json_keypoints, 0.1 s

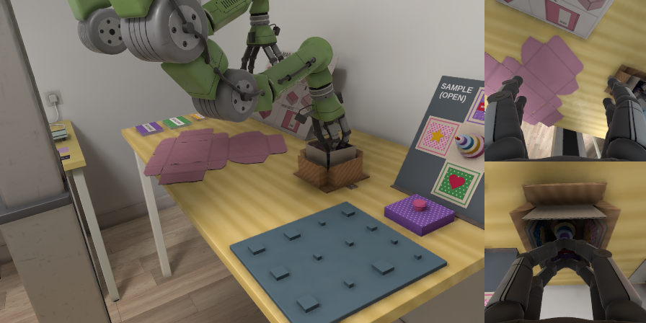R 597 -38 89, 26 0 -97, 2 100 0, 0, tips 19 -7 146, 18 4 145, -18 7 146, -18 -5 146. L 576 272 249, 0 0 -100, 31 -95 0, 126, tips 18 74 147, 18 -74 147, -18 -74 147, -18 74 147. Base. Camera -49 -779 476, 40 83 -39, 87 -48 -10
{"right": {"points": [565.7, -37.5, 205.4, 596.5, -47.7, 89.5, 596.8, -27.7, 89.5], "thumb": [18.5, -6.5, 145.6], "index": [18.4, 4.5, 145.3], "middle": [-18.4, 7.2, 146.0], "ring": [-18.4, -4.8, 146.2]}, "left": {"points": [575.9, 272.2, 368.7, 598.5, 203.0, 248.6, 553.5, 342.0, 248.8], "thumb": [18.4, 74.0, 146.6], "index": [18.4, -74.1, 146.5], "middle": [-18.4, -74.1, 146.5], "ring": [-18.4, 74.1, 146.5]}, "base": [0.0, 0.0, 0.000]}

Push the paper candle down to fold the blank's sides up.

{"right": {"points": [565.1, -37.3, 199.8, 596.1, -47.6, 83.9, 596.4, -27.6, 84.0], "thumb": [18.5, -5.5, 145.3], "index": [18.4, 1.9, 144.3], "middle": [-18.4, 4.0, 144.9], "ring": [-18.4, -0.8, 144.2]}, "left": {"points": [574.6, 272.4, 369.4, 597.3, 203.1, 249.3, 552.3, 342.1, 249.5]}, "base": [-0.1, 0.0, 0.000]}
